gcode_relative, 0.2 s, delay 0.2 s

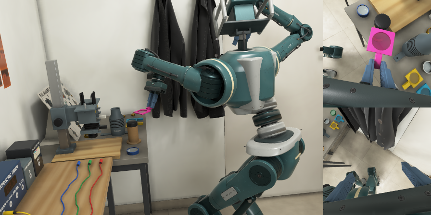R 190 -300 422, 42 1 -91, 1 -100 -1, 110. L 481 100 148, 2 48 -88, 100 -4 0, 15. Base. Camera -567 1197 562, 64 -72 -27, -76 -65 -7

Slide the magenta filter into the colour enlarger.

T2 G91 G1 X-13.6 Y40.1 Z18.5 A-0.1 B-0.4 C-8.0 S7.9
